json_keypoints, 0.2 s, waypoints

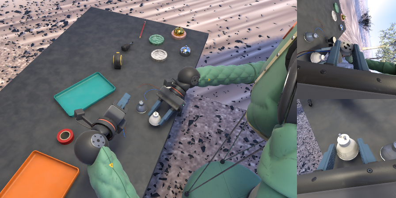R 449 116 47, 22 84 -50, 97 -24 2, 49. L 513 222 226, 21 -95 -21, -42 -28 86, 27. Camera 195 592 816, 33 -55 -77, -85 -52 0
{"right": {"points": [422.5, 14.7, 106.2, 415.6, 123.9, 46.1, 482.1, 107.3, 47.5]}, "left": {"points": [488.2, 336.3, 251.5, 503.4, 215.0, 246.7, 523.2, 228.3, 205.8]}}

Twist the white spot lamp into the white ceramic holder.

{"right": {"points": [472.8, 6.1, 190.8, 479.7, 122.0, 148.6, 534.6, 109.9, 165.1]}, "left": {"points": [514.7, 317.0, 266.3, 532.5, 198.0, 271.3, 534.0, 199.1, 251.3]}}
